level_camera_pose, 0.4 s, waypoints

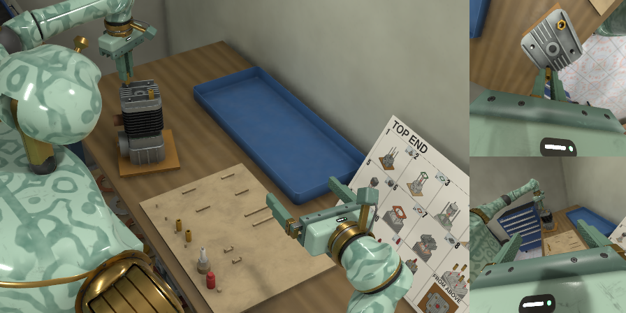R 110 720 770, -44 7 90, 90 9 43, 110. L -281 861 1368, 0 100 0, -58 0 -82, 12. Base. Camera 1109, 0 64 77, 100 1 0
R528680442456507590590509543110 L430715592500600500442500418012 B500500500

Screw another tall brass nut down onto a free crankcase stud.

R528680442456507589590509544110 L430718592500600500441500419000 B500499500
